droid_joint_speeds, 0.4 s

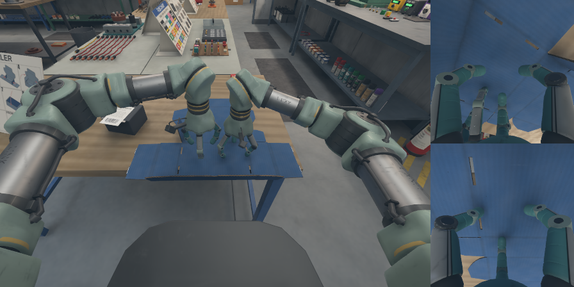R joints 79 19 -76 87 -143 123 141, 532 -71 17, 0 0 -100, 47 88 0, 77, tips 0 -44 147, 45 24 146, -39 22 146. L joints 91 18 -90 90 -125 110 97, 513 47 53, 0 0 -100, 49 87 0, 65, tips 0 40 143, 35 -21 144, -35 -20 144. Torso joints 253. Base. Head 0 46. Camera 104 0 490, 69 0 -72, 0 -100 0

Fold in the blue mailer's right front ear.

[0.07, 0.02, 0.01, 0.04, 0.03, 0.06, -0.01, 0.30, 0.000, -0.006, 0.000, -0.005, 0.001, 0.001, -0.006, 0.006, -0.001, -0.11, 0.00, -0.03, 0.01, -0.06, -0.08, 0.05, 0.49, 0.000, 0.003, 0.001, 0.004, -0.002, 0.003, -0.004, -0.002, 0.003, 0.000, 0.000, 0.000, 0.000, 0.00, 0.00]
